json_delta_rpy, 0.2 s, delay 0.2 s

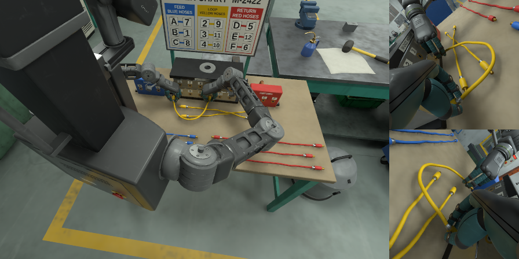R 583 -120 871, 22 8 -97, -32 95 0, 11, tips 18 32 124, 24 57 126, 6 58 126, -10 42 56. L 513 68 870, 7 0 -100, -36 93 -2, 11, tips 14 -30 125, 24 -54 125, 7 -57 126, -10 -42 56. Base. Camera -161 -318 1652, 54 21 -82, 35 -93 0

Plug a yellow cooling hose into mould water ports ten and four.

{"right": {"position": {"x": 1.0, "y": -0.6, "z": -0.4}, "rotation": {"roll": 0.4, "pitch": -0.1, "yaw": 0.4}, "grip": 0.00, "thumb": {"thumb_x": 2.7, "thumb_y": 12.7, "thumb_z": -11.1}, "index": {"index_x": -1.2, "index_y": -7.0, "index_z": -4.0}, "middle": {"middle_x": -0.2, "middle_y": -6.9, "middle_z": -5.0}}, "left": {"grip": 0.01}}
